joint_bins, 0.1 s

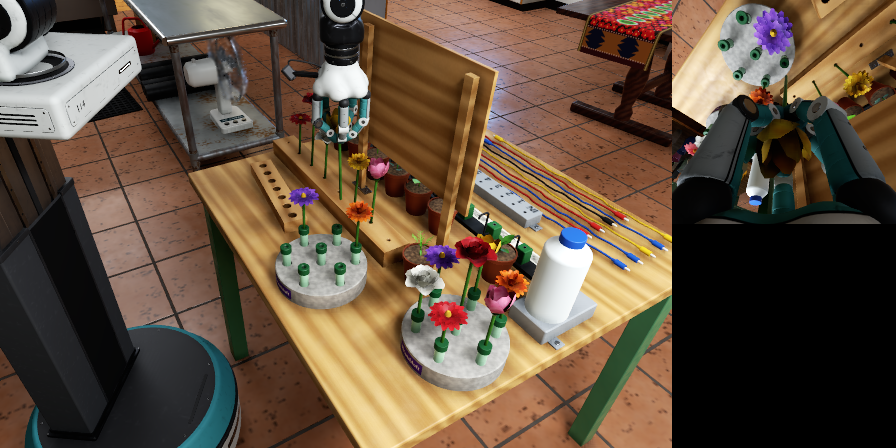R joints -5 34 100 0 46 -24, 609 52 1114, 0 0 -100, 87 49 0, 2, tips 0 -10 143, 9 -4 142, 6 6 142, -5 6 142, -8 -3 143. Torso joints 880. Base. Camera 669 -820 1578, -6 79 -61, 100 8 1

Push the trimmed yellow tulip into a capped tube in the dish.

128 129 128 128 128 128 0 128 128 128 128 128 128 128 128 128 129 128 128 128 128 128 128 128 128 128
